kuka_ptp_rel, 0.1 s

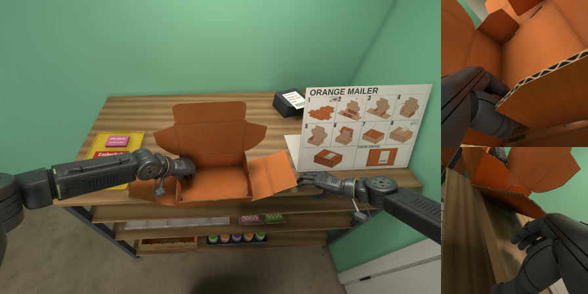R joints 12 67 -43 86 144 -36 -99, 444 -318 13, 21 32 -92, 52 76 39, 58, tips 12 4 105, 18 75 106, 3 75 106, -10 75 102, -23 76 91. L joints 64 41 -98 91 72 -24 -19, 516 89 15, 18 -1 -98, -35 93 -8, 0, tips 11 -34 103, 17 -44 104, 3 -43 104, -10 -43 102, -24 -42 92. Torso joints 804. Base. Head -3 49. Camera 128 -6 631, 65 -3 -76, -5 -100 0

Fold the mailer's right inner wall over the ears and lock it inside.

R: PTP_REL {A1 1.37, A2 0.20, A3 -1.40, A4 1.89, A5 -2.37, A6 1.45, A7 3.06}
R: GRIP(58.0)
